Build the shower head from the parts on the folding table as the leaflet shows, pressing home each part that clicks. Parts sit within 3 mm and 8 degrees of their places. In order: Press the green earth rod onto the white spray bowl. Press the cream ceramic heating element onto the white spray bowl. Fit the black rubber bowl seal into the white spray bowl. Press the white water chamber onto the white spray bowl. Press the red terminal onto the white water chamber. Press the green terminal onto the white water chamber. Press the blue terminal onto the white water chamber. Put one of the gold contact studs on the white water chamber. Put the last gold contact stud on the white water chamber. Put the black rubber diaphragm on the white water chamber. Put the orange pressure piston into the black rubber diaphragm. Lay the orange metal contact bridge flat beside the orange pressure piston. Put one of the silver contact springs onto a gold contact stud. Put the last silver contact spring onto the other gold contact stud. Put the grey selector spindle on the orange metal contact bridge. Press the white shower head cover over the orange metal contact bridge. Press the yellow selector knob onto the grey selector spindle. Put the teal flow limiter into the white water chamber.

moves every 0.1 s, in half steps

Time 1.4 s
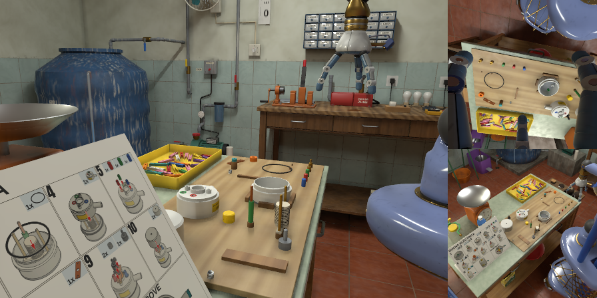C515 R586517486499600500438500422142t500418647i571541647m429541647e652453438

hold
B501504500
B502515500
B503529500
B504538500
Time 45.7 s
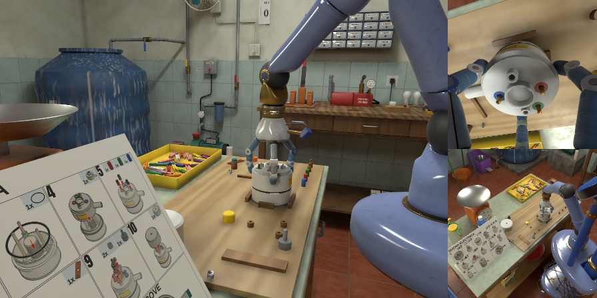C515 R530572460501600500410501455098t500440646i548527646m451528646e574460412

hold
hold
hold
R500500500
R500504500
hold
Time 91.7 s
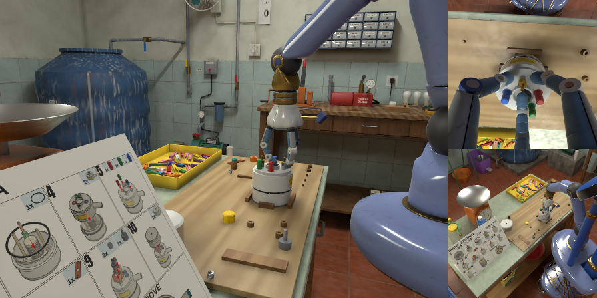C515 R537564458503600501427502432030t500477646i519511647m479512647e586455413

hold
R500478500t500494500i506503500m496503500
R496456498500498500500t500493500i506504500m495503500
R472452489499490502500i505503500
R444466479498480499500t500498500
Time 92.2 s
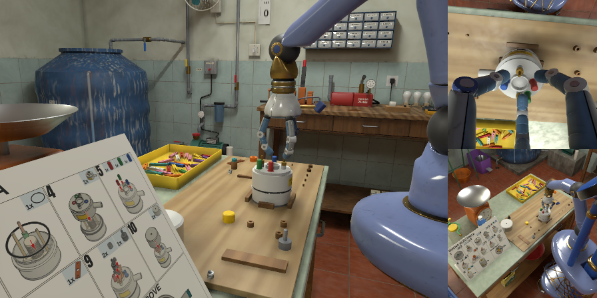C515 R534556457502600500430502428042t500471646i525514647m475514647e589453413

R419486470498472499500e453518483
R407502463499470502500e438526481
R402512460499470502500
R403518463499470502500
R403520463499472502500
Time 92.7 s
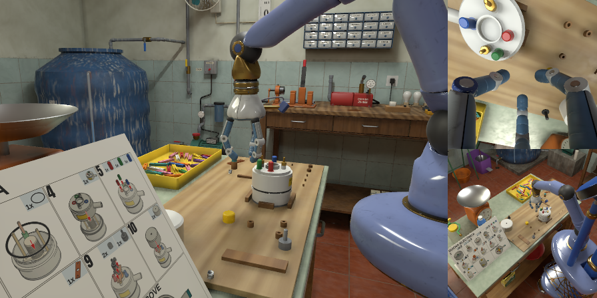C515 R510558447503600500452502412042t500471646i525515647m475515647e574460409

R401522462499472502500
R403526463498474504500
R403528463498472504500
R405530464500472504500e438556492
R405532464501474503500
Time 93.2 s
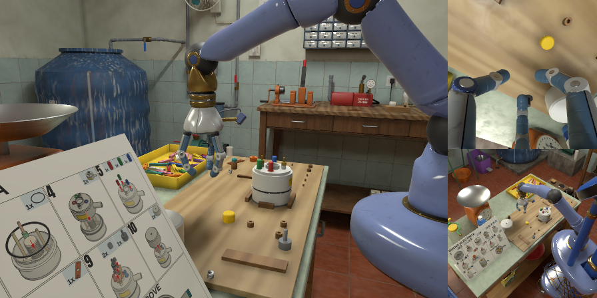C515 R485564436502600500475501403042t500471646i525515647m475515647e557473407

R404534461499474502500
R405536464498472504500
R408540465500470504500
R412544467500470504500
R431544473498476504500
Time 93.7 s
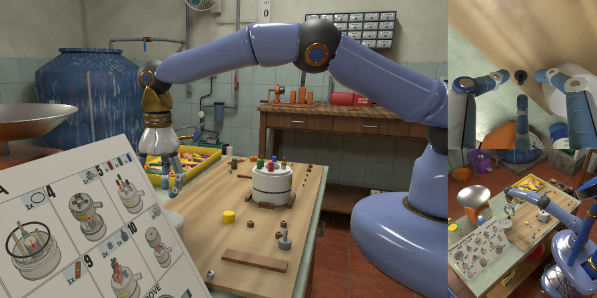C515 R462575426501600501500501400042t500471646i525515647m475515647e541495409

R456538485498484504500
R478522495
hold
hold
hold
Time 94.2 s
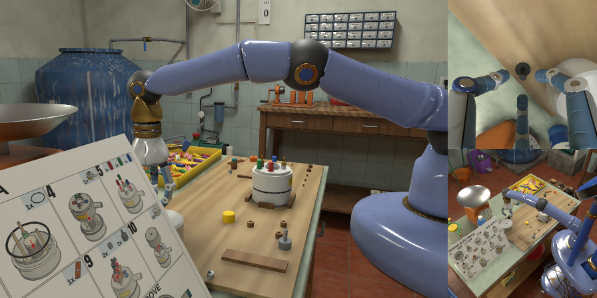C515 R458579425500600500505500400042t500471646i525515647m475515647e537503411

R502510501500498500500t500503500i498499500m503498500
R504522500t500508500i493496500m508495500
R504526500500500500500t500512500i490494500m511494500
R502518501t500512500i489494500m511494500
R500510500t500509500i492495500m505497499
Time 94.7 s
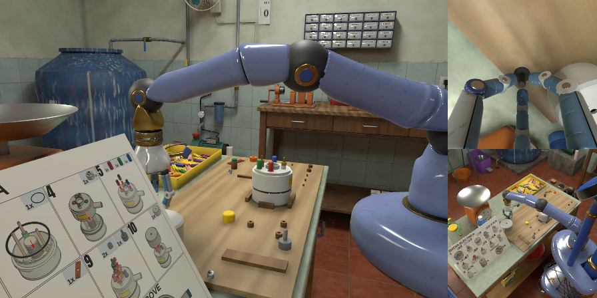C515 R458583425500600500505500400018t500484647i515509647m486508647e537504410

Rt500504498i495497497m506496497
Rt500501500i498499500m503498500
Rt500501500i498499500m501499500
Rt500505498i494496497m505497497
Rt500510496i488493494m511494494
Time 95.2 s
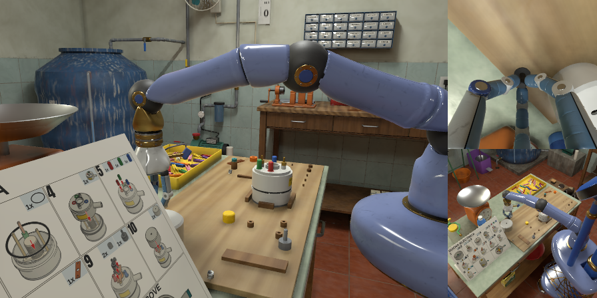C515 R458583425500600500505500400008t500488646i511506646m490506645e537504410

Rt500510495i487493492m512494493
Rm511494494
R504496502i489493493
R515480507500502500500
R530460516500504500500
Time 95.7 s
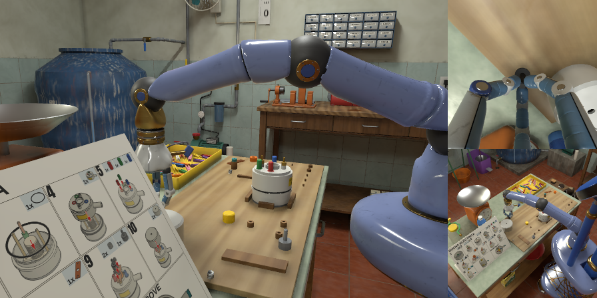C515 R460581426500600500504500400006t500489645i510506645m490505645e538502410

R556446527500508500500e536422488
R577444535500512500500
R588442538500514500500
R591446541501512498500
R592448544501512498500
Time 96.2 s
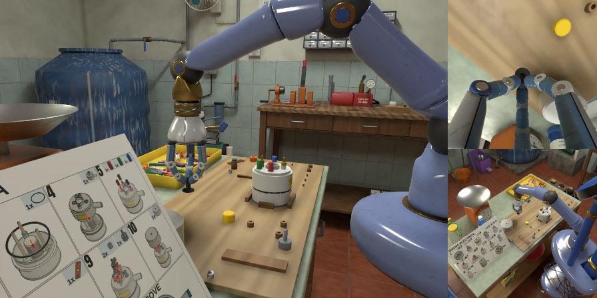C515 R480567436499600500494500400006t500489645i510506645m490505645e551479409

R593450542499512497500
R593450542499512497500
R594454545501510498500e566446504
R596456545501512498500
R597460544499512497500
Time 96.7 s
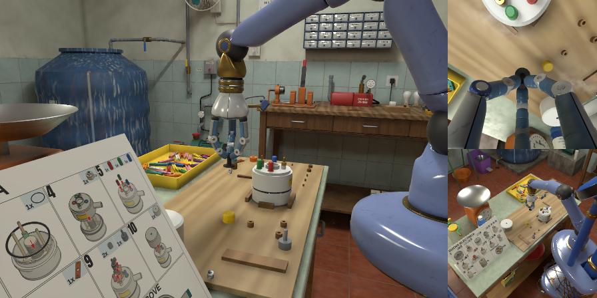C515 R504555447498600500483500401006t500489645i510506645m490505645e570463411

R594464545499512497500
R598470546501512498500
R598486544501514498500
R593504542501514498500
R565526531500510496500
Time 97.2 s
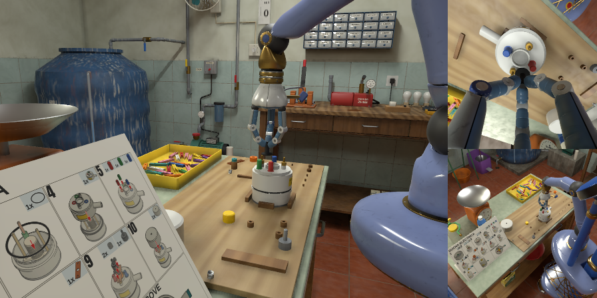C515 R528552459498600500472500404006t500489645i510506645m490505645e588454415

R534538517
R510530507501502498500
hold
hold
R500500500
hold
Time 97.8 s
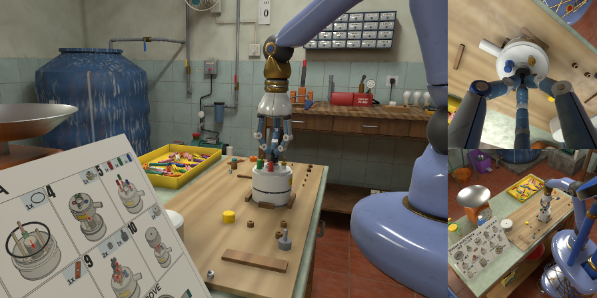C515 R531557460499600500471500404006t500489645i510506645m490505645e587454416

R501504498
R501508498
R500514500
R499518502e485506495
R499514502
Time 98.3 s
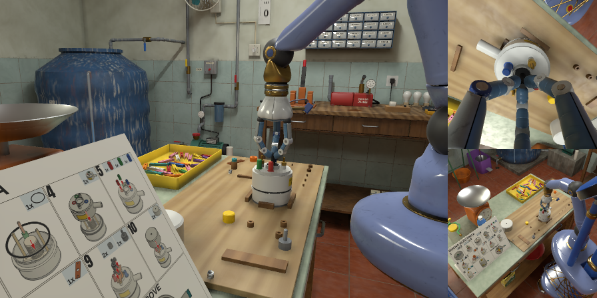C515 R531560460499600500471500404006t500489645i510506645m490505645e585455415

hold
hold
hold
Rt500507497i491496496m507496496
Rt500502499i497499499m502498499
Rt500499500i501500500m499500500
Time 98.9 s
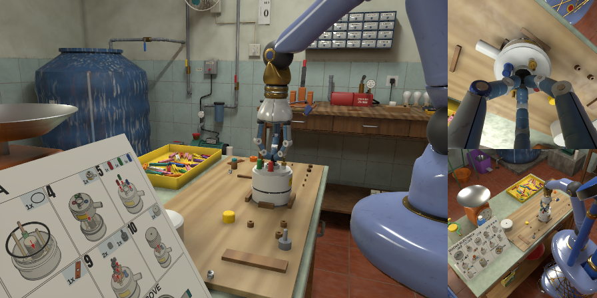C515 R531560460499600501471500404007t500489646i510506646m490506645e584455415

Rt500499500i501500500m499501500
Rt500498500i502501500m499501500
Rt500498500m498501500
Rt500494500i505503500m495503500
Rt500493500i506503500m494504500
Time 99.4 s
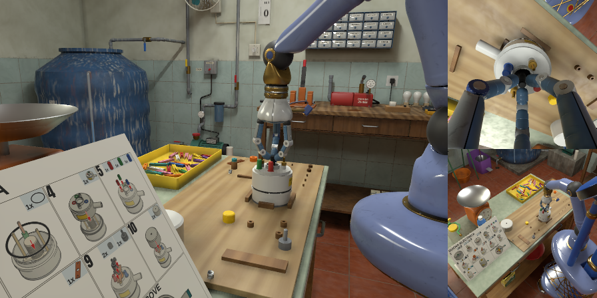C515 R531560460499600501471500404014t500484646i513508646m487507645e584455415

Rm495503501
Rt500497501i504502501m496502501
Rt500498501
Rt500498501
Rt500497501
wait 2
R502484501t500496501
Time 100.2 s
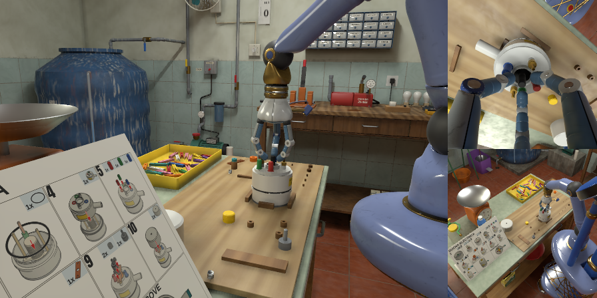C515 R531560460499600501471500404026t500480646i519511647m481511646e584455415

R502468501
R500462500t500499500
R498468499t500501500
R498482499t500502500
hold
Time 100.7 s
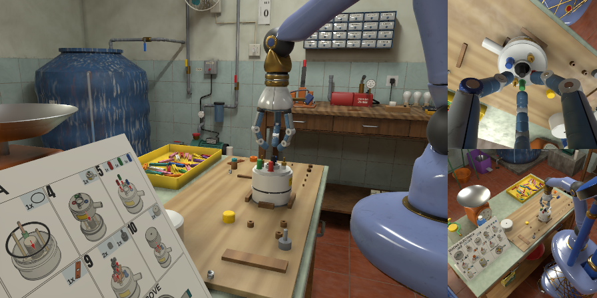C515 R531553460499600501471500404028t500477647i519511647m481511646e589454415

hold
hold
B501496500
B505485500
B511470500
B515457500
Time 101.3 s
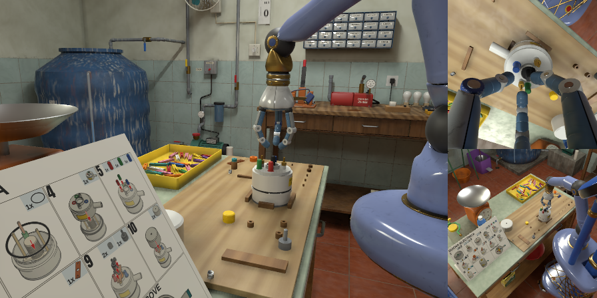C515 R533553466499600501471501404027t500478647i519511647m481511646e591454421

B517451500
B517452500
B514459500
B509472500
R500498496
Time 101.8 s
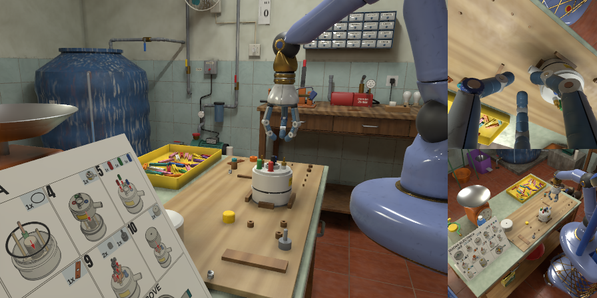C515 R541553488499600500471500404027t500478647i519511647m481511646e598454443

hold
hold
hold
hold
hold
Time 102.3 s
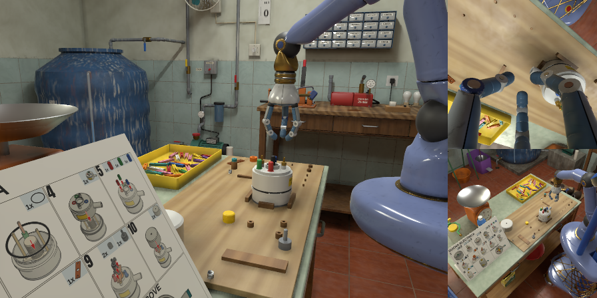C515 R541553489499600500471500404027t500478647i519511647m481511646e599454443

hold
hold
Rt500499500i501501500m499501500
Rt500490503i509505503m491506503
Rt500470506i526515506m474515506
Rt500456503i542524502m458524503
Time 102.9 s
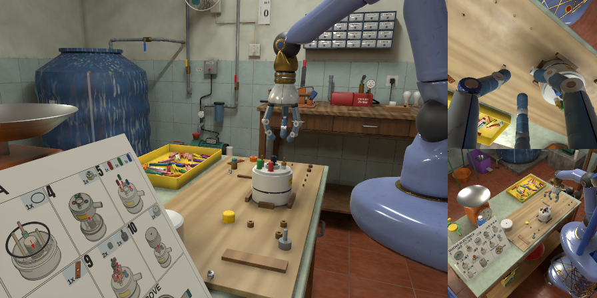C515 R541553488499600500471500404051t500466651i529516650m472517650e599454443

Rt500453497i542524497m458524497
Rt500470494i529517494
Rt500484495i514508495m486508495
hold
hold
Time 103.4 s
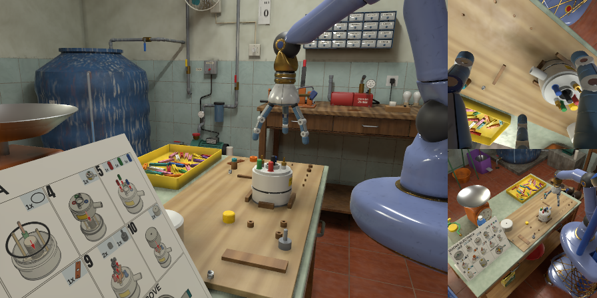C515 R541553488499600500471500404142t500419647i570540647m430540647e599454443

R498502504500502500500t500501500i500500499m500500499
R495510522500512500500t500513500i495497500m505497500
R491518544500524500500t500513500i490494500m510494500
R487528562500532500500t500511500i489494500m510494500
R486534575500536500500t500506500i490494500m510494500
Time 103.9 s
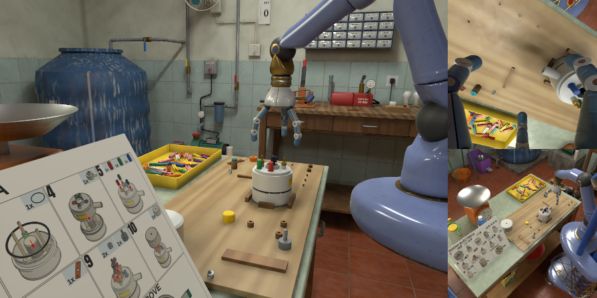C515 R539556496500600500457500410124t500431647i561535647m439535647e591457446

R482536584500538500500t500505500i490494500m510495500
R482538588500538500500t500504500i490494500m510494500
R480540592502538501500t500505500i490494500m510494500
R482542593502540501500t500507500i490494500m510494500
R482542593502540501500t500508500i489494500m510494500e444562556
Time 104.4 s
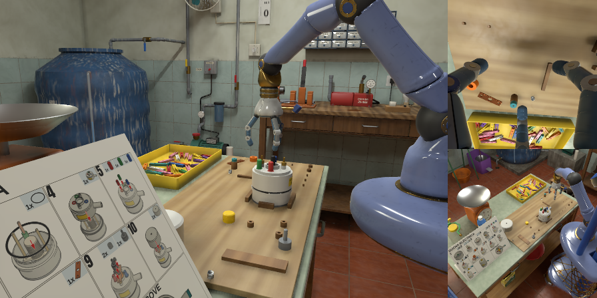C515 R534567519501600499429500430096t500440647i546526647m453527647e574470458

R480542594502538501500t500508499i489494497m510494497e450568558
R479540591502538501500t500508500i489494493m510494493e459570561
R480540592501540503500t500508500i489494489m510494490e469574565
R481538586503538503500t500509500i491495489m510495489e478572564
R484534580504538502500t500512493i497498494m504498494
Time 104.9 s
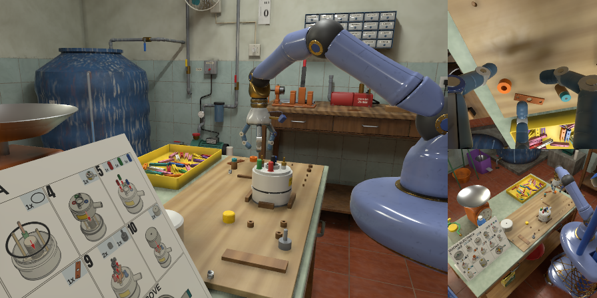C515 R528578543501600499409500458061t500453647i529517636m470517637e563489474

R485530568502534501500t500512490i498499497m503498496
R488522552502528501500t500512488
R492512527t500512495i492495495m508495495
R498504510501506503500t500498501i500500499m501500499
Rt500498499
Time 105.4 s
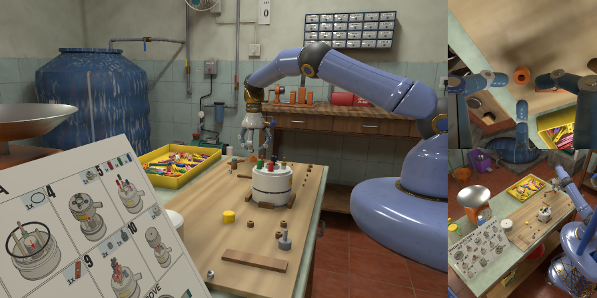C515 R526583554500600499403500477040t500470636i523513631m476513631e562500484

Rt500503497i497498499m503498499
R500502500t500500499i501501501m498501501
R502516501t500501499i499499500m501500500
R503530499t500499498i503502501m497502501
R503534499m498501501
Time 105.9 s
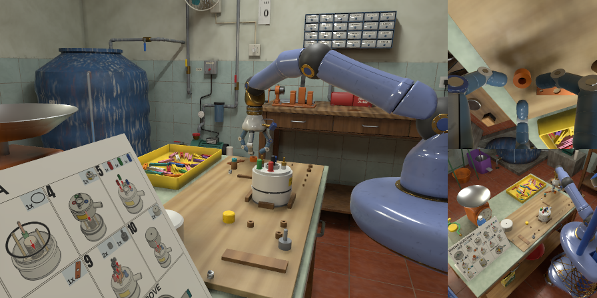C515 R526586554500600499403500477043t500469634i525514632m475515632e562501485

R501526498t500500499i502501501
R502514501
hold
R500500500
hold
Rt500502500i497499500m502499500
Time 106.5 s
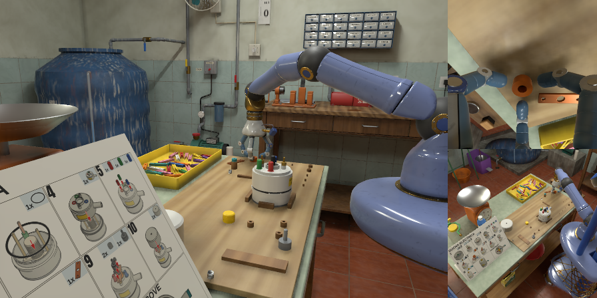C515 R526590554500600499403500477046t500469633i527515633m474515633e562502485

Rt500504500i495498500m504498500
Ri495497500
Rt500505500i496497500m504497500
Rt500505500i496497500m504497500
Rt500504500i496497500m504497500
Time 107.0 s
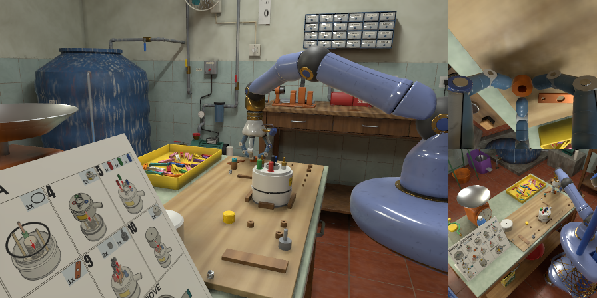C515 R526590554500600500403500477031t500476633i520511633m479512633e562502485

Rt500503500i495498500m505498500
Rt500503500i495498500m505498500
Rt500503500i495498500m505498500
Rt500504500i499500500m501500500
Rt500500499i498498498m502499498
Rt500502498i495497496m505497496
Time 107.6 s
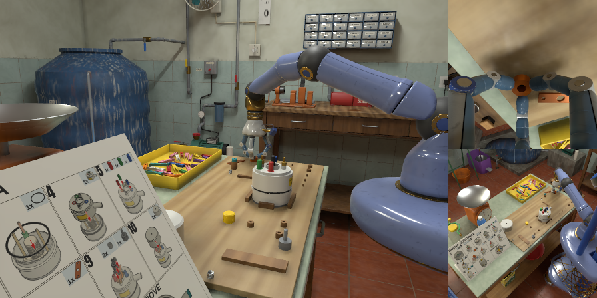C515 R526589554500600500403500477024t500479633i516510633m483510633e562502485

hold
Rm504497498
Ri496498498
hold
hold
R500484485500494500500
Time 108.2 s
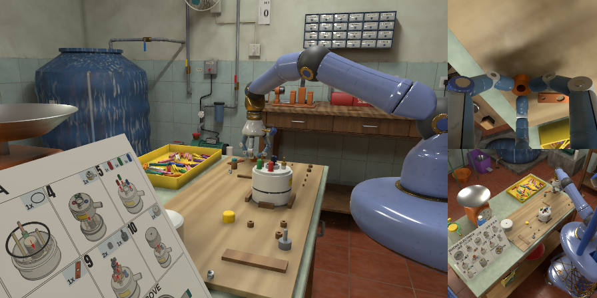C515 R526589554500600500403500477023t500479632i516509632m483509632e562502485

R500466465500486500500
R503454435500476500500
R504456414500470500500e501426426
R504458399500466500500
R503458396501466498500
